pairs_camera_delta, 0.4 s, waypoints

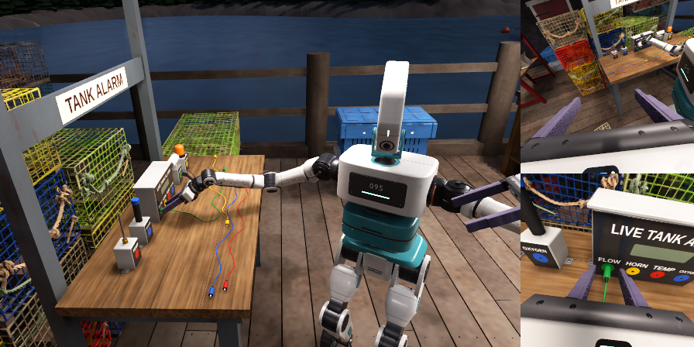R -432 154 1682, -79 53 30, 4 -44 90, 54. L 500 97 895, -85 37 38, 25 -34 91, 128. Base. Camera 912, -4 -90 -43

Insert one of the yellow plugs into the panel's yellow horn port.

R: position x=+53 y=-33 z=-24 rotation rx=-1.0 ry=-17.0 rz=-8.4 | L: position x=+0 y=+0 z=+0 | base forward=+0 left=+0 turn_left=+0.0
